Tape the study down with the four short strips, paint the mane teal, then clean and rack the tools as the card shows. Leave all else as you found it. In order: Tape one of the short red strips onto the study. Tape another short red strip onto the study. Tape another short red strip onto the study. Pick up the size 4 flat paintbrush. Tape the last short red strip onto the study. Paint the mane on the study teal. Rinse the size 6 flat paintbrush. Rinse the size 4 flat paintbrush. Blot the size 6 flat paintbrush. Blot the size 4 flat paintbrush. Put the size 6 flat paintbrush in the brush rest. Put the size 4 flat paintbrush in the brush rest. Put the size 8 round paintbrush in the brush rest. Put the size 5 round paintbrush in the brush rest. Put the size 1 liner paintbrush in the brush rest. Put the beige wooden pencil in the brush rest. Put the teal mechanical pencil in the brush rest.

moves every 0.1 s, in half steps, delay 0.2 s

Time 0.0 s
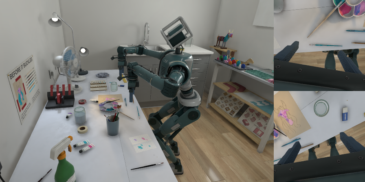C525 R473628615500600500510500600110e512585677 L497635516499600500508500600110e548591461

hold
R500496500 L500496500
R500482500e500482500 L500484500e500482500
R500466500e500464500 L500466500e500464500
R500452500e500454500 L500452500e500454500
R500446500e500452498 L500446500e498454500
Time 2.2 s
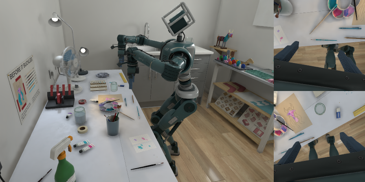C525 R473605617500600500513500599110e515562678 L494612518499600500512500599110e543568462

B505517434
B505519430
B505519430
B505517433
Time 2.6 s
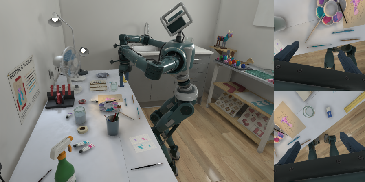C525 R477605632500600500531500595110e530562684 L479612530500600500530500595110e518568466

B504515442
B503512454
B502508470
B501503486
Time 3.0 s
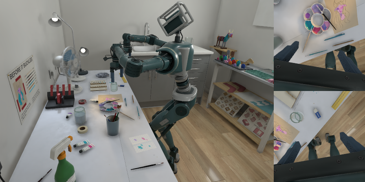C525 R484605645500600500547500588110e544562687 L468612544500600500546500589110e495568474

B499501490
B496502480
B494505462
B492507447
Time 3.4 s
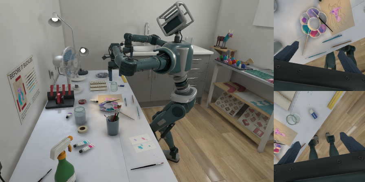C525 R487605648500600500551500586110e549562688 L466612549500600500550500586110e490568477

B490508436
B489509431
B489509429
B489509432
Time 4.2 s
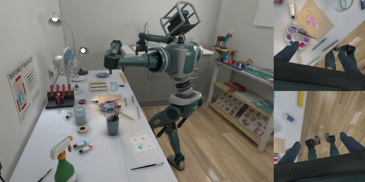C525 R521605667500600500578500563110e593562682 L467612581500600500577500563110e464568506

B499501490
B497501484
B493501468
B490502452
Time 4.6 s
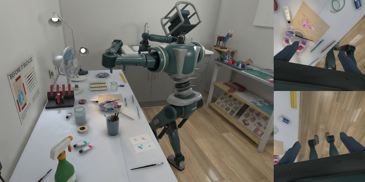C525 R526605669500600500581500558110e599562681 L468612586500600500580500559110e461568511

B488503440
B487504432
B487504428
B487504429
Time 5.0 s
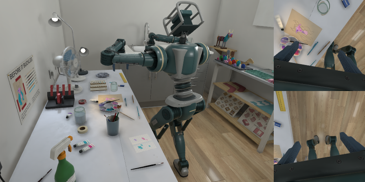C525 R546605673500600500590500544110e620562672 L475612601500600500589500545110e456568528

B488503435
B489503445
B492502458
B495501474
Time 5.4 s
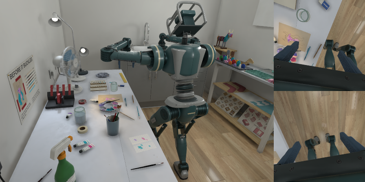C525 R570605674500600500596500526110e642562659 L486612616500600500596500527110e453568549

B498500489
hold
hold
B500501500
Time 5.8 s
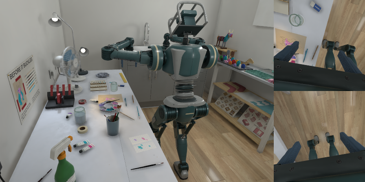C525 R576605673500600500598500522110e647562655 L489612620500600500597500523110e453568554

B500504499
B500511499
B500518499
B500525500
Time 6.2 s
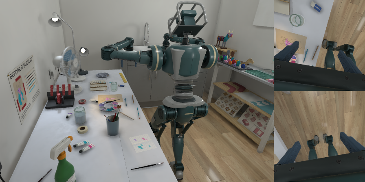C525 R574605673500600500598500522110e645562654 L487611620500600501597500523110e451568554

B500530500
B500533500
B500534499
B500533499
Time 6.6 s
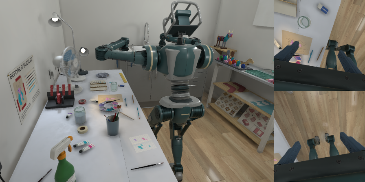C525 R562605670500600500598500521110e634562652 L475612617500600501597500523110e439568551

B500531499
B500527500
B500521500
B500514500
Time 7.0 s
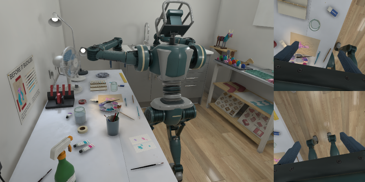C525 R551605667500600500598500521110e624562649 L464612615500600501597500522110e429568549

B500507500
hold
hold
hold
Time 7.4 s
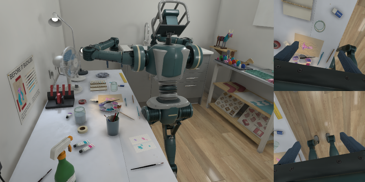C525 R546605666500600500598500521110e617562648 L459612613500600501597500522110e423568548

hold
hold
L478508463500470500468
L458516429500442500500
L447518411500430500500
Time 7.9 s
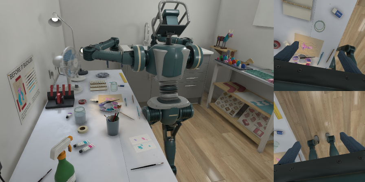C525 R546605666500600500598500521110e617562648 L459612613500600501597500524110e423569544

L449518411500428500500
L449518413498428500500
L449518413498430500500e538536395
L447518415500430500500e546536403
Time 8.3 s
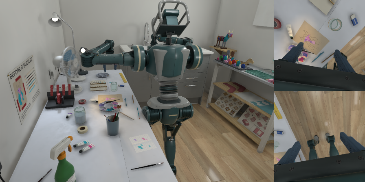C525 R546605666500600500598500521110e617562648 L448616594500600501572500569078e427576520

L444520418500430500500e552522408
L437520425500428500500e552500418
L431522432498428500500e548482429
L424522439498430500500e538482450
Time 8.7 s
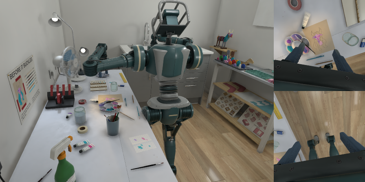C525 R546605666500600500598500521110e617562648 L436619576500600501528499596078e437580500

L421522443500430500500e531492465
L417522444500430500500e526500470
L417522444500430500500e517500483
L419524444498428500500e513500486
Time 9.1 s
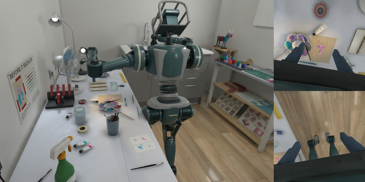C525 R546605666500600500598500521110e617562648 L420624563500600501476500597078e445578492

L418524446500428500500e505506497
L415524452500430500500
L412524459500430500500
L409524473498430502500
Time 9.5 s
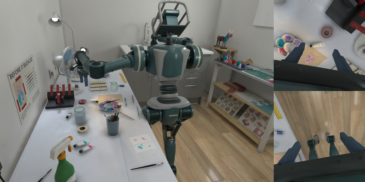C525 R546605666500600500598500521110e617562648 L402629551501600501430500572078e446579490

L408524483498430500500
L403524494500430500500e458502551
L400524502500430500500e451504566
L397524507500430502500e449502578
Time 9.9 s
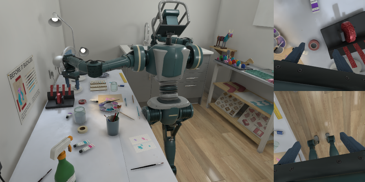C525 R546605666500600500598500521110e617562648 L383634545501600500404501527078e439578498

L405524509498434502500
L440514507500458502500
hold
L497498504
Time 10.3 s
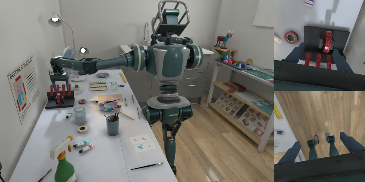C525 R546605666500600500598500521110e617562648 L363639545501600500402501479078e430577513

hold
L500504502
L498520498
L497538495
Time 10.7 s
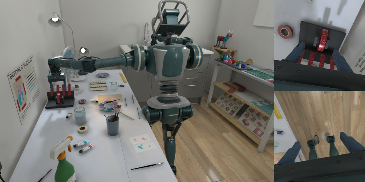C525 R546605666500600500598500521110e617562648 L362639545500600500403500477078e430577513

L495548495
L494548497
L496548497500502500500
L497548495
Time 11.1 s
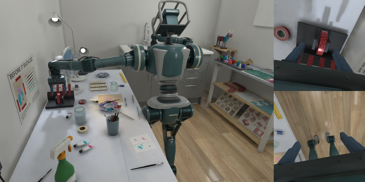C525 R546605666500600500598500521110e617562648 L361647544500600500403500477078e429578516

L497548493
L495544495
L496528497
hold
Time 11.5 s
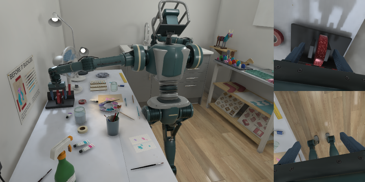C525 R546605666500600500598500521110e617562648 L360657543500600500402500478078e427578520

L500500500500502500500
hold
hold
L500500500500500500460
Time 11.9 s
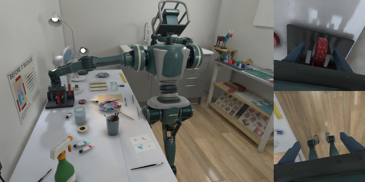C525 R546605666500600500598500521110e617562648 L360660543500600500402500479078e427578521

L500500500500500500460
L500500500500500500460
L500500500500500500460
L498500500500498500460
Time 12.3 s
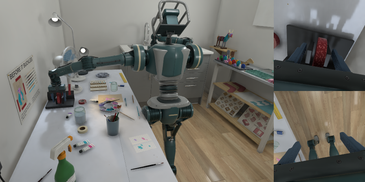C525 R546605666500600500598500521110e617562648 L360660543500600500402500479065e427578521

L498500500500500500490
L498500500500500500490
L498500500500500500490
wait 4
L502498490500506500500
L504496478500514500500
L510494467502522500500
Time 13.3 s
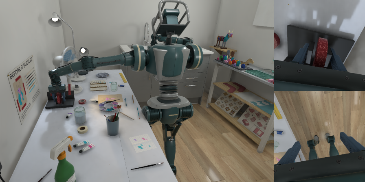C525 R546605666500600500598500521110e617562648 L360660543500600500402500479056e427578520

L513496462502526500500
L515498464500524498500
L514498468500518498500
L510500477500510498500
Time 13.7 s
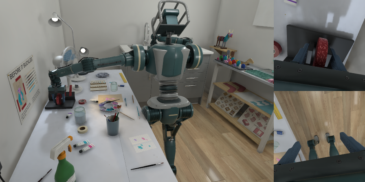C525 R546605666500600500598500521110e617562648 L362660538499600500400499495056e430579514

hold
hold
L503500492
hold
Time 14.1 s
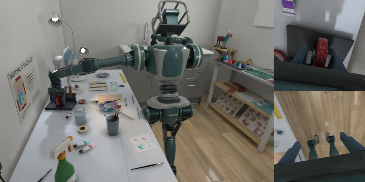C525 R546605666500600500598500521110e617562648 L363660535499600500400499501056e430579512

hold
L503500492500500498522
hold
hold
hold
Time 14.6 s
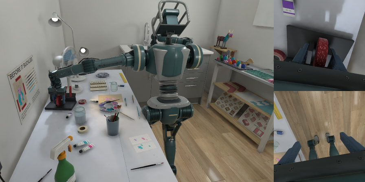C525 R546605666500600500598500521110e617562648 L363660534499600500400499500065e431579512

hold
hold
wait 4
L500476500
L500450498
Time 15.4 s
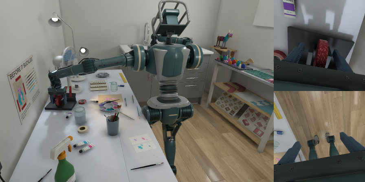C525 R546605666500600500598500521110e617562648 L363660534500600500400500501078e431579512

L501438496
L500440498
L500442500
L500446498
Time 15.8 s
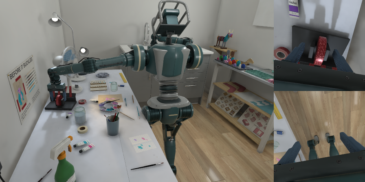C525 R546605666500600500598500521110e617562648 L363650534500600500400500501078e432577508

L500466498
hold
hold
hold
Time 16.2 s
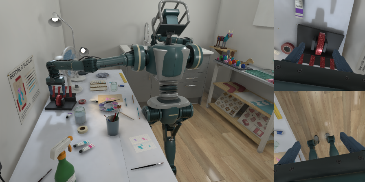C525 R546605666500600500598500521110e617562648 L363641534500600500400500500078e433575507

L500500502500502500500
hold
L498496510502516500461
L494490523508542501500
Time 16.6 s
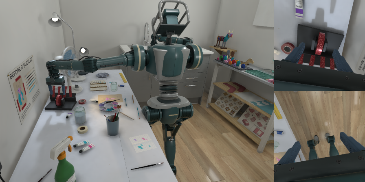C525 R546605666500600500598500521110e617562648 L363641534500600500400500501078e433575507

L491484535513564505500
L490484541515572507500
L490484541515572509500
L491484539515570509500e494508513
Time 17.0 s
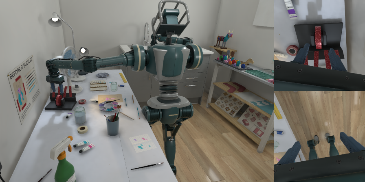C525 R546605666500600500598500521110e617562648 L362638541499600508408496540046e432576509

L491482539514570511500e495512513
L493482539516570513500
L493482539516570513500
L491484537514570515500
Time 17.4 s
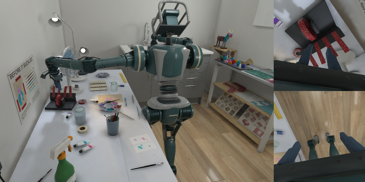C525 R546605666500600500598500521110e617561648 L360635549499598519441484579039e431577512

L490482541515570517500
L491484539515568519500
L494488531511554516500
L497492516
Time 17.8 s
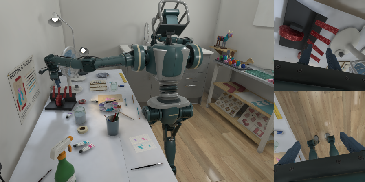C525 R546605666500600500598500521110e617562648 L358631557500596529489472595039e429577516

L499498504502506502500
hold
hold
L486502497500490502500
L474502495499482506500
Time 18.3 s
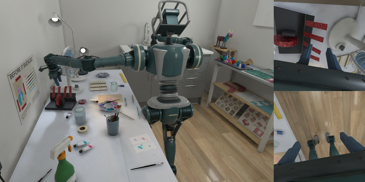C525 R546605666500600500598500521110e617562648 L358630559500595531501469595039e428577517

L480502498
hold
L500500500
hold
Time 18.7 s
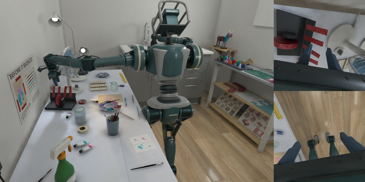C525 R546605666500600500598500521110e617562648 L354631559495595530494470595039e428576518

hold
hold
L503522507500498500500
L503542515
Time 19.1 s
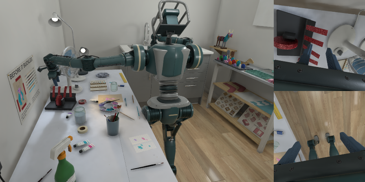C525 R546605666500600500598500521110e617562648 L354631559495595530495470595039e428577518

L501546514
L500538512
L500532510
L498528510
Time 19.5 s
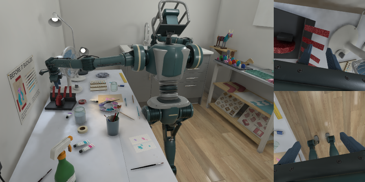C525 R546605666500600500598500521110e617562648 L354639561495595530494470595039e427577519

L499518508
L500506502
hold
hold
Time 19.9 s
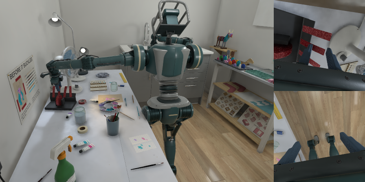C525 R546605666500600500598500521110e617562648 L354643563495595530494470595039e427577521

L500500500500498498461
hold
L500500500500500500500
hold
hold
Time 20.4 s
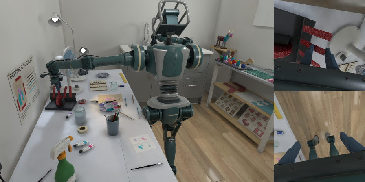C525 R546605666500600500598500521110e617562648 L354643563495595530493469595022e427577521

hold
hold
hold
hold
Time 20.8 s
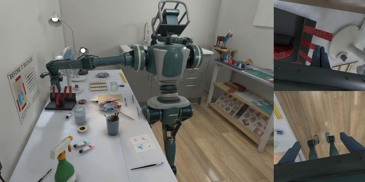C525 R546605666500600500598500521110e617562648 L354643562495595530493470595001e427577521

hold
L499494492
L500490480
L501488472502500500500
L502490470
L500490469
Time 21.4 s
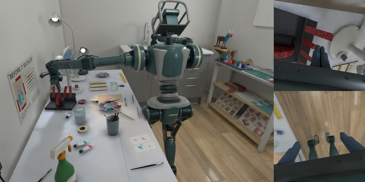C525 R546605666500600500598500521110e617562648 L354642560495595530493470595001e428577519

L500492469
L502492470
L502490470
L501484474
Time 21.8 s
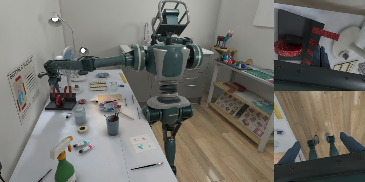C525 R546605666500600500598500521110e617562648 L355640553495595531493469595001e429578515

L498478475
L498474477
L499468482e506506491
L499456486e505500493
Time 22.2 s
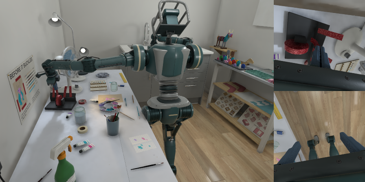C525 R546605666500600500598500521110e617562648 L355636547495595531493469595001e430577512

L502442490498500500500
L521442498490498500500
L542448504482494501500
L563458510474492499500
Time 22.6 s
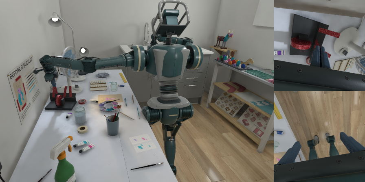C525 R546605666500600500598500521110e617562648 L355626545495595530493470595001e431576510

L579466515468492498500
L586474520470492498500
L588480520476492500500e520494471
L591486523484494499500e519500473
